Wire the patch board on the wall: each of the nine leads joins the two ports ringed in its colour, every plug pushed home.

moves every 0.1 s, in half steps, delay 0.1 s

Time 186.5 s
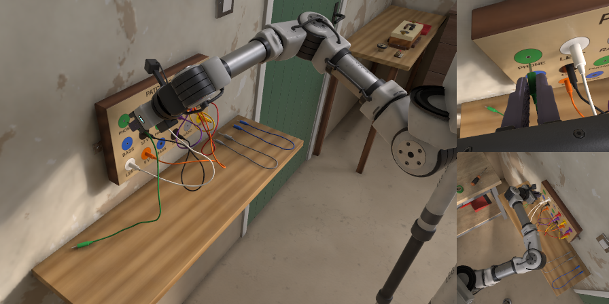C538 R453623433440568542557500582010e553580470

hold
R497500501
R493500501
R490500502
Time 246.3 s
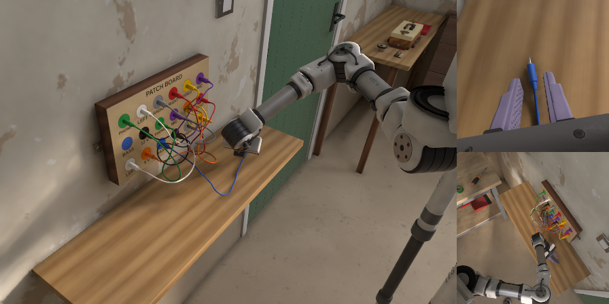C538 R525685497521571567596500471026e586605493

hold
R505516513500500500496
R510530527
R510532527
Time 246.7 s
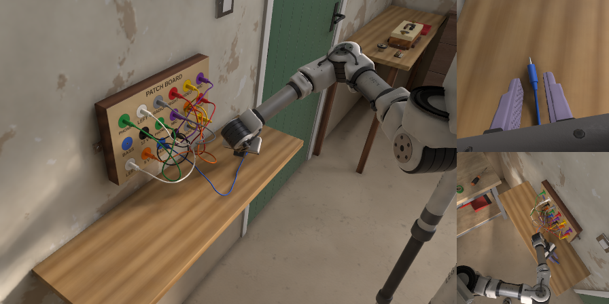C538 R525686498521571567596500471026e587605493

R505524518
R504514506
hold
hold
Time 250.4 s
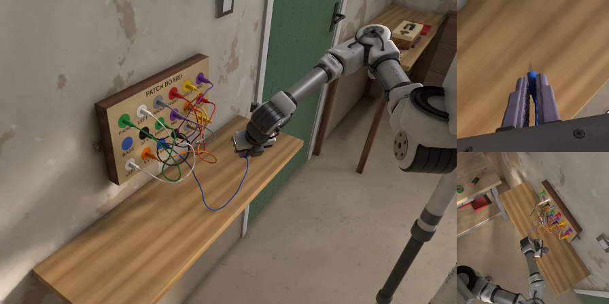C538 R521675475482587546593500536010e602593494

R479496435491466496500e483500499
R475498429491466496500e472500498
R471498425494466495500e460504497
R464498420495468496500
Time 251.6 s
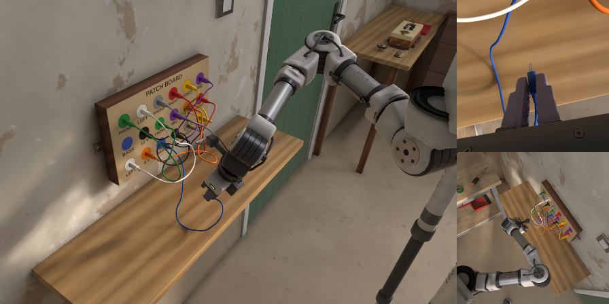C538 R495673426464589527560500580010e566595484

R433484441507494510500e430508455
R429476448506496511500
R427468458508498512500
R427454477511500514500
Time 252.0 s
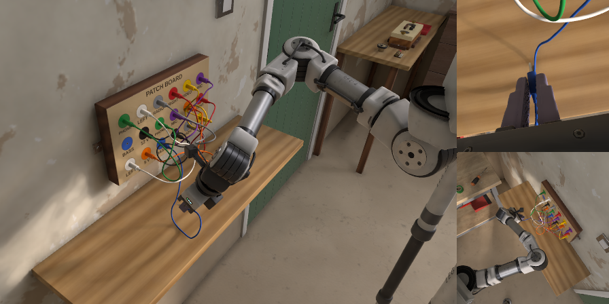C538 R480669413456585530557500582010e550596473

R429442496510500516500
R435436512509500515500
R440434525508500512500
R444434536508500512500
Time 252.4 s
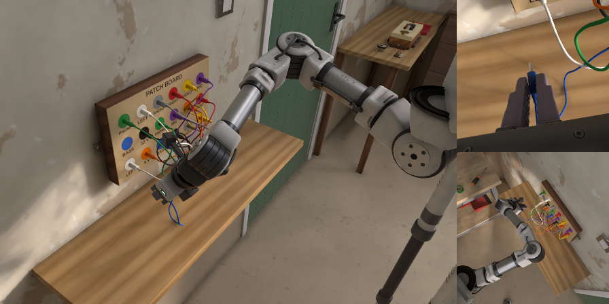C538 R465656413448577537558500582010e544590466

R449436545508500510500
R456442557506500507500
R465450563504500506500
R481468560e529494524
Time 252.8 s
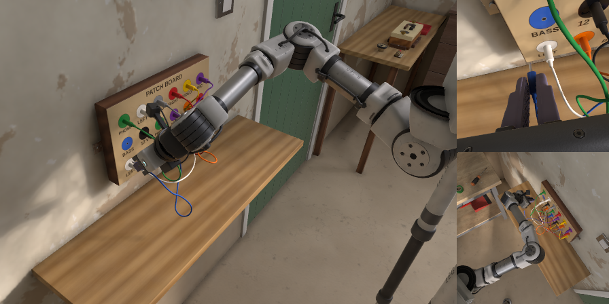C538 R454643424444572540558500582010e546584466

R495482550503500503500e525500522
R500494529
hold
hold
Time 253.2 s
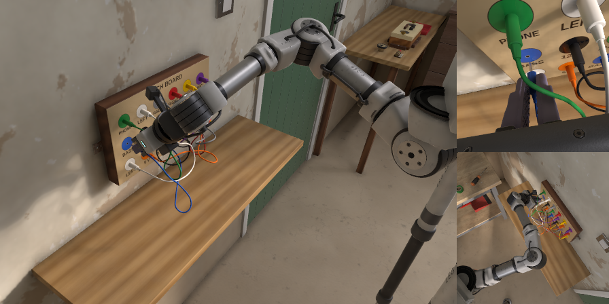C538 R453639433442570541558500582010e551583470

R500500500
hold
hold
R497502503
R491504505
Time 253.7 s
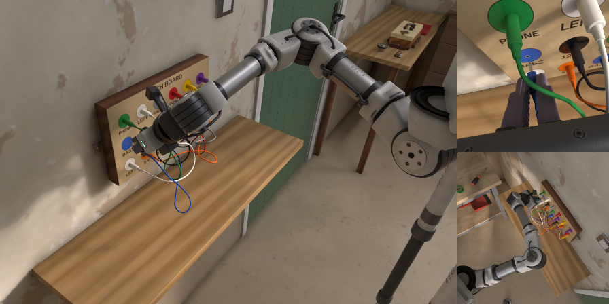C538 R453639433442570541558500582010e551583470

R490502507
R490500507
R490500507
R490500507
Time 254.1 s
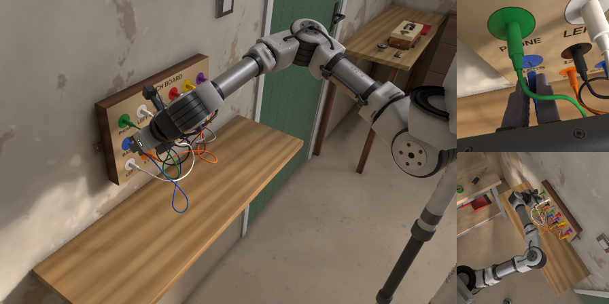C538 R451640434442570541558500582010e551584470

R490500508
R490502508
R489502510
R486502511
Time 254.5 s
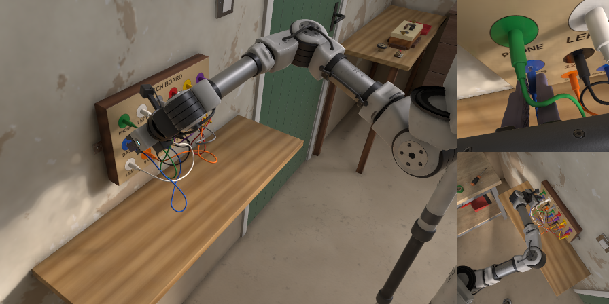C538 R449639435442571541558500582010e550584470

R485502513
R483502514
R479502517
R476502518
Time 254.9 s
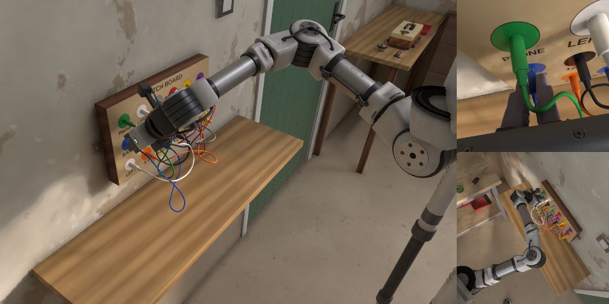C538 R448639435443572540558500582010e550584469

R478502519
R499502502500500500500
R499502502501500503500
hold
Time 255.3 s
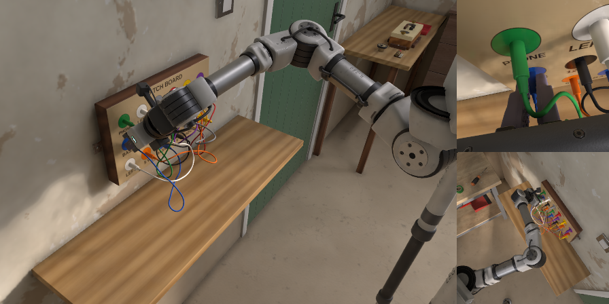C538 R448639436443572540558500582010e550584469

hold
hold
hold
R498502504501500503523
hold
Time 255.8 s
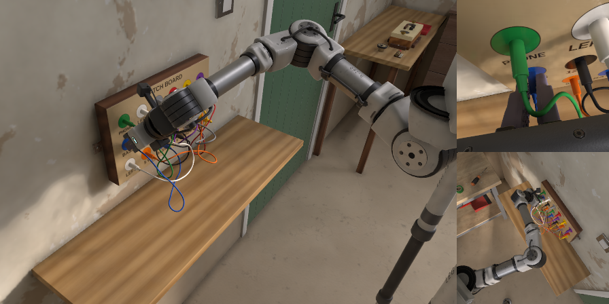C538 R448640436442571540557500582010e550584469

hold
hold
hold
hold
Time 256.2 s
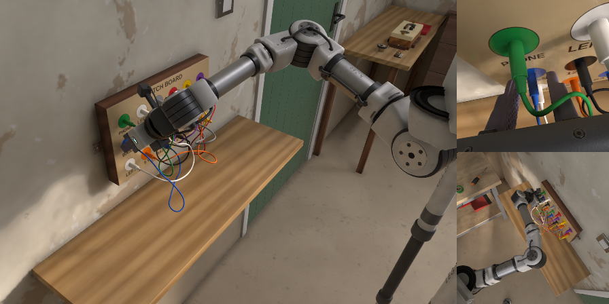C538 R447640436442570541557500582033e550584470

R506498496
R522490486
R542482471
R560484455e510506511
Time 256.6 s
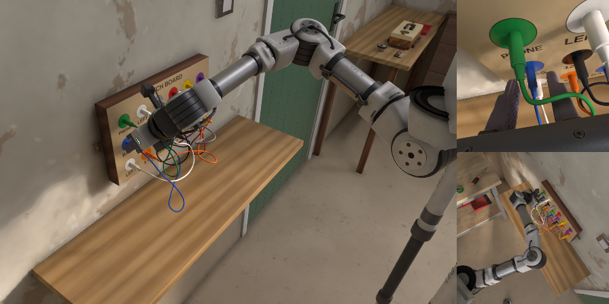C538 R451638434442570541557500582033e551583470

R573490447499500497500e508516512
R578500445e506504507
R580500445497500497500
R582496445496500494500
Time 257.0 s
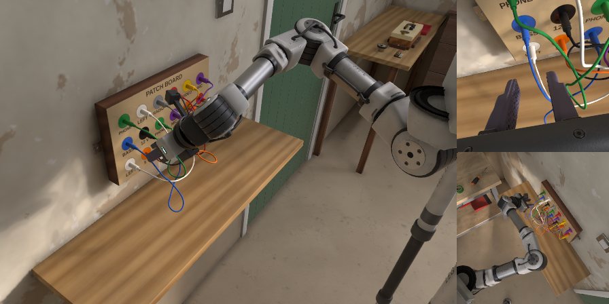C538 R467637423442571540557500582033e553584472

R580486451494502493500
R576468458495502491500
R573452465493500490500e517476501
R567438474492500490500e521478503
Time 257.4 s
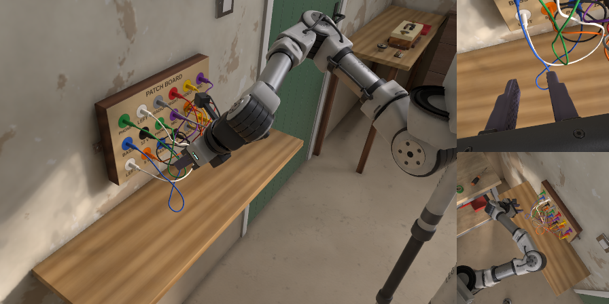C538 R484631413446575538557500582033e555579471

R564432481492500488500e524476505
R570438486491500487500
R573448490492500488500
R561456493495500491500
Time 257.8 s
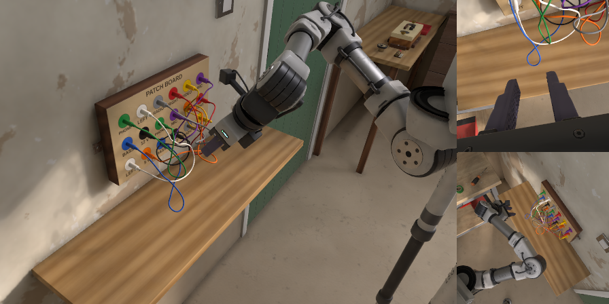C538 R499618409452582533557501582033e561575473

R543468493
R521484497
hold
hold
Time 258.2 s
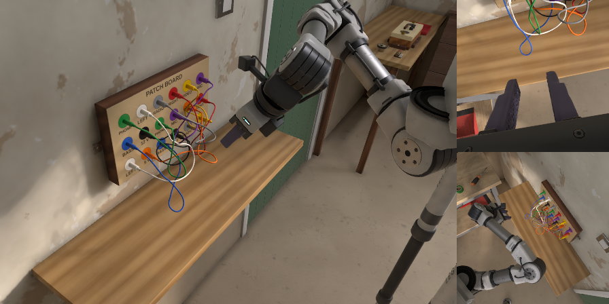C538 R507612408454583531557500582033e565572474

hold
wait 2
R498498499
hold
R501500498
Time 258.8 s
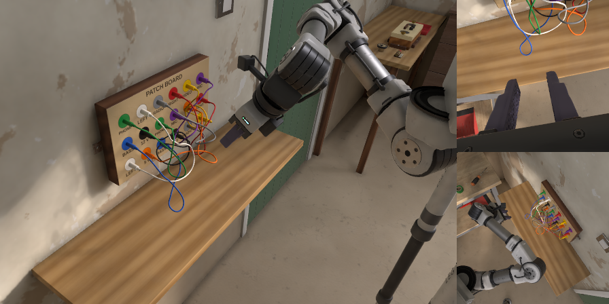C538 R507612408454583532557500582033e565571474

hold
R500500500
hold
hold
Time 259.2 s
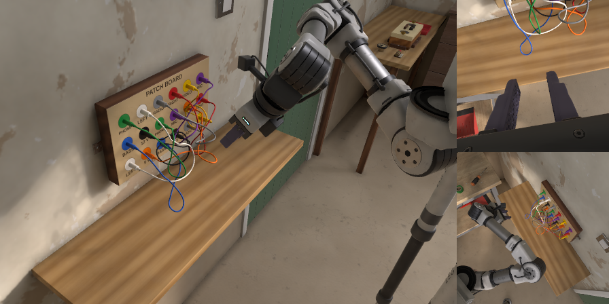C538 R507612408454583532557500582033e565571474

hold
hold
hold
hold
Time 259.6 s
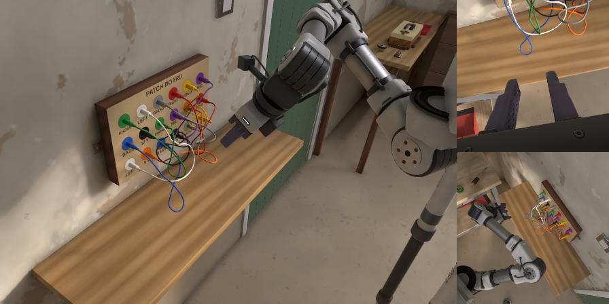C538 R507612408454583532557500582033e565571474

hold
hold
hold
hold
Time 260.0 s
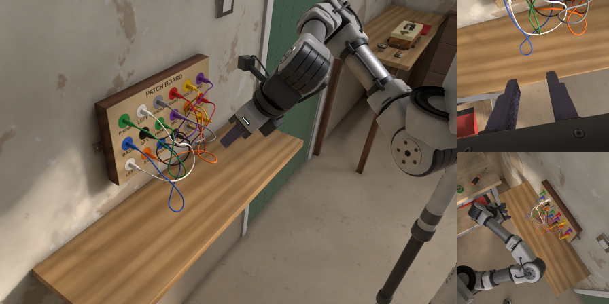C538 R507612408454583532557500582033e565571474

done
